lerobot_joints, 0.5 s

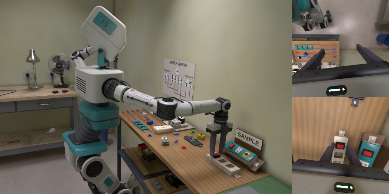R joints 70 77 -69 70 -95 89 -89, 429 -601 48, 0 0 -100, 99 -15 0, 48. L joints 168 73 -130 113 123 -115 40, 302 374 315, 0 0 -100, 0 100 0, 128. Torso joints 310. Base. Camera -460 -1250 605, 54 80 -26, 83 -55 3
{"right_j1.pos": 69.5, "right_j2.pos": 77.2, "right_j3.pos": -68.8, "right_j4.pos": 70.2, "right_j5.pos": -94.7, "right_j6.pos": 89.5, "right_j7.pos": -89.4, "right_grip.pos": 37, "left_j1.pos": 167.5, "left_j2.pos": 72.7, "left_j3.pos": -129.6, "left_j4.pos": 112.6, "left_j5.pos": 122.9, "left_j6.pos": -115.1, "left_j7.pos": 39.8, "left_grip.pos": 100, "t1.pos": 309.9, "forward.pos": 0.0, "left.pos": 0.0, "turn_left.pos": 0.0}

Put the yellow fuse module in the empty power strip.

{"right_j1.pos": 74.9, "right_j2.pos": 70.3, "right_j3.pos": -67.0, "right_j4.pos": 74.8, "right_j5.pos": -98.5, "right_j6.pos": 97.1, "right_j7.pos": -96.8, "right_grip.pos": 42, "left_j1.pos": 167.5, "left_j2.pos": 72.6, "left_j3.pos": -129.6, "left_j4.pos": 112.6, "left_j5.pos": 123.0, "left_j6.pos": -115.1, "left_j7.pos": 39.8, "left_grip.pos": 100, "t1.pos": 309.9, "forward.pos": 0.0, "left.pos": 0.0, "turn_left.pos": 0.0}
